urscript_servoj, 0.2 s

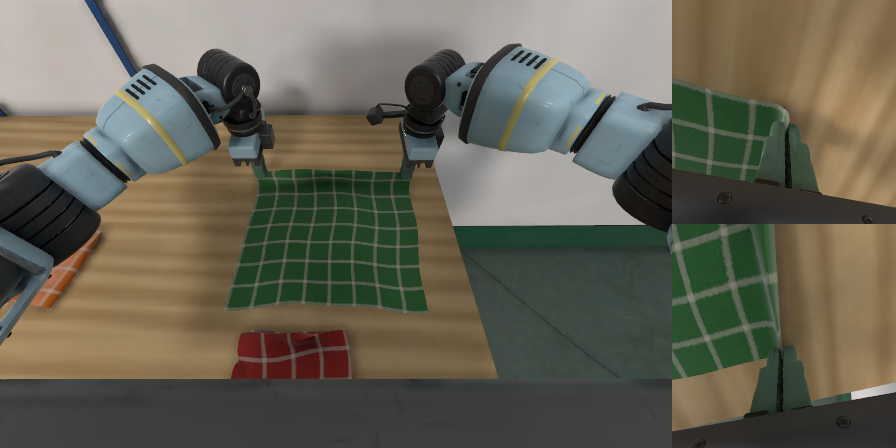R joints 114 22 -93 67 85 -81 -45, 635 -152 844, 6 0 -100, 100 2 6, 2. L joints 100 21 -67 66 -114 94 130, 640 164 843, 6 -1 -100, 100 0 6, 2. Torso joints 385. Base. Head 0 55. Camera 194 0 1276, 57 0 -82, 0 -100 0
servoj([1.9861, 0.3866, -1.6287, 1.1755, 1.4916, -1.4110, -0.7890]) # right
rq_move(250) # right
servoj([1.7476, 0.3619, -1.1737, 1.1542, -1.9968, 1.6392, 2.2771]) # left
rq_move(250) # left
set_torso([0.385])
set_base([0.000, 0.000, 0.0000])
set_head([-0.0004, 0.9599])

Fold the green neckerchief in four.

servoj([2.0092, 0.4478, -1.6257, 1.3210, 1.4582, -1.4071, -0.7017]) # right
rq_move(245) # right
servoj([1.7412, 0.4199, -1.1625, 1.2937, -2.0015, 1.6610, 2.3455]) # left
rq_move(255) # left
set_base([0.000, 0.000, -0.0001])
